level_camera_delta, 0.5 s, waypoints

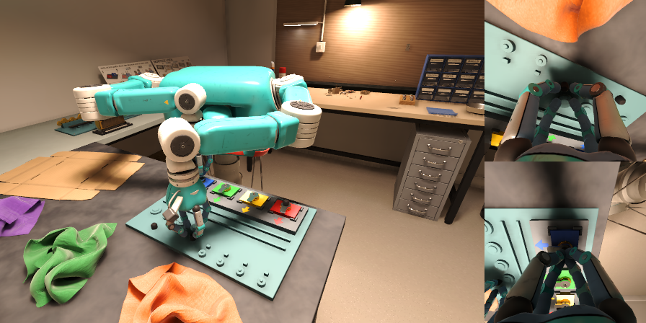R -133 355 635, 1 100 -1, 97 0 25, 0, tips 0 -6 124, 8 0 124, 0 7 124, -7 0 124. L -123 382 425, -1 100 0, -77 -1 -63, 23, tips 0 18 123, 19 0 123, 0 -18 123, -19 0 123. Base. Camera 1221, -1 46 89, 100 3 0

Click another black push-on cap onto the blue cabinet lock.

R499492500501500501500t500509495i487500492m500487492r513500493 L500500499500500500499i501500500m500499500r500500500 B500500500
